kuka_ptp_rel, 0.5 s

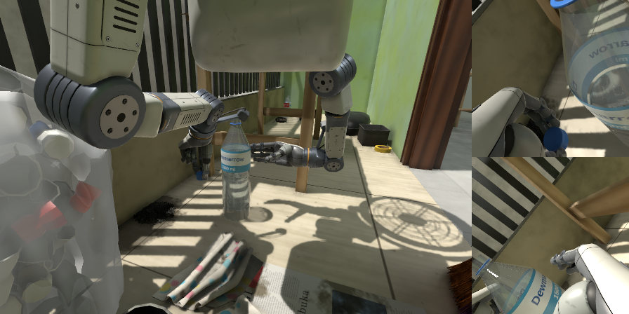R joints -36 5 36 38 147 -96 -66, 95 -261 206, 71 71 -1, 71 -71 0, 96, tips 15 -12 123, 21 106 124, 4 106 125, -13 107 122, -28 104 102. L joints 19 8 -91 95 -11 -64 57, 225 -136 171, 0 0 -100, -76 65 0, 25, tips 15 -25 124, 24 -65 125, 6 -66 126, -10 -42 56, -22 -41 51. Torso joints 54. Camera -92 381 427, 36 -87 -33, -93 -38 -1

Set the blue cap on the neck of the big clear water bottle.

R: PTP_REL {A1 -0.61, A2 -3.10, A3 -1.91, A4 10.87, A5 -2.04, A6 7.68, A7 2.31}
L: PTP_REL {A1 9.91, A2 -8.75, A3 4.21, A4 18.62, A5 16.61, A6 -21.93, A7 -13.92}
L: GRIP(10.2)
